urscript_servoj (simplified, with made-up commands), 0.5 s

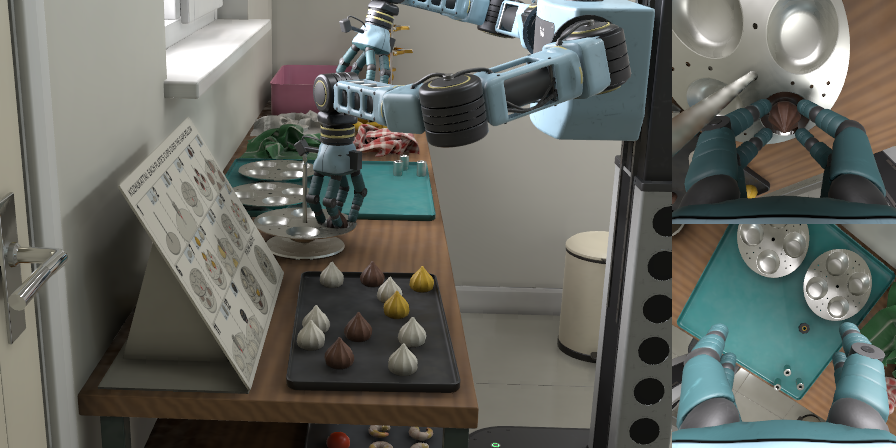R joints 76 82 -63 117 94 -83 90, 457 -314 220, 28 19 -94, 57 -82 0, 112, tips 19 -66 131, 19 66 131, -19 66 131, -19 -66 131. L joints 75 37 -84 96 -103 88 -66, 481 132 63, 0 1 -100, -57 -82 0, 26, tips 18 21 131, 19 -21 131, -19 -21 131, -19 21 131. Torso joints 653. Base. Camera 407 1781 564, 4 -95 -30, -100 -5 1
right: servoj([1.3312, 1.4294, -1.0963, 2.0447, 1.6432, -1.4487, 1.5769])
right: rq_move(0)
right: set_thumb([0.019, -0.066, 0.131])
right: set_index([0.019, 0.066, 0.131])
right: set_middle([-0.019, 0.066, 0.131])
right: set_ring([-0.019, -0.066, 0.131])
left: servoj([1.3043, 0.6411, -1.4700, 1.6760, -1.7913, 1.5382, -1.1508])
left: rq_move(196)
left: set_thumb([0.018, 0.021, 0.131])
left: set_index([0.019, -0.021, 0.131])
left: set_middle([-0.019, -0.021, 0.131])
left: set_ring([-0.019, 0.021, 0.131])
set_torso([0.653])
set_base([0.000, 0.000, 0.0000])

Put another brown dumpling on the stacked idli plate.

right: set_thumb([0.019, -0.067, 0.131])
right: set_index([0.019, 0.066, 0.132])
left: servoj([1.3554, 0.7314, -1.4313, 1.7639, -1.7308, 1.5981, -1.2583])
left: rq_move(180)
left: set_thumb([0.018, 0.025, 0.131])
left: set_index([0.019, -0.025, 0.131])
left: set_middle([-0.019, -0.025, 0.131])
left: set_ring([-0.019, 0.025, 0.131])
